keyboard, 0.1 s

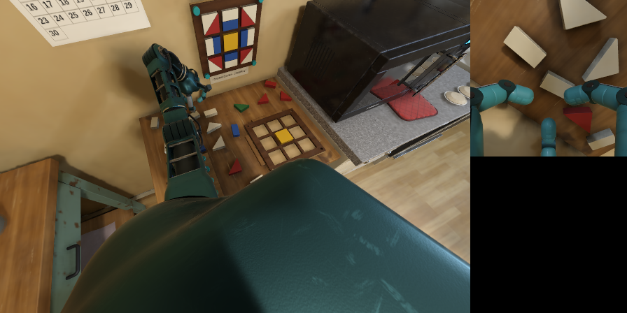R -182 541 541, 0 100 0, -80 0 -60, 40, tips 0 -28 137, 25 14 136, -25 14 136. Base. Head -46 62. Camera 613, 0 89 46, 100 0 0

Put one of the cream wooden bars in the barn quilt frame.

> f8
